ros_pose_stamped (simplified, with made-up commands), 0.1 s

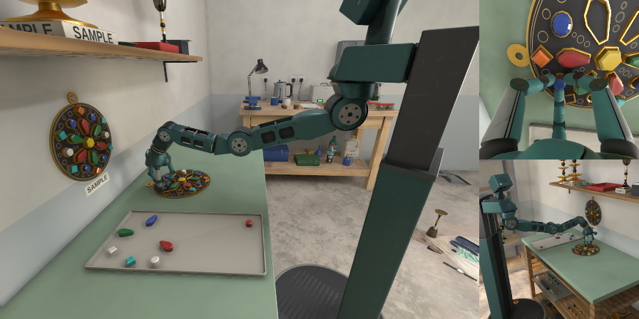R 623 369 23, 0 0 -100, -92 -38 0, 18, tips 0 -17 152, 16 9 152, -15 9 152. Base. Camera -153 714 478, 63 -66 -40, -72 -69 0
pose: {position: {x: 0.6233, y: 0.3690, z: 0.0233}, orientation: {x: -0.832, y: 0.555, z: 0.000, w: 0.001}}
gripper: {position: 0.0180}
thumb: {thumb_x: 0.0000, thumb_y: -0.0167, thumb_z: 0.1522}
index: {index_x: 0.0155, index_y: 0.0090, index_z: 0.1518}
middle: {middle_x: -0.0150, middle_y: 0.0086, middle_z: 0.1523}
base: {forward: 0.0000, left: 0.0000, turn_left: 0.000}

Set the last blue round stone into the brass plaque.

pose: {position: {x: 0.6231, y: 0.3691, z: 0.0222}, orientation: {x: -0.832, y: 0.555, z: -0.001, w: 0.002}}
gripper: {position: 0.0174}
thumb: {thumb_x: 0.0000, thumb_y: -0.0177, thumb_z: 0.1522}
index: {index_x: 0.0165, index_y: 0.0090, index_z: 0.1518}
middle: {middle_x: -0.0160, middle_y: 0.0087, middle_z: 0.1523}
base: {forward: -0.0002, left: 0.0000, turn_left: 0.000}
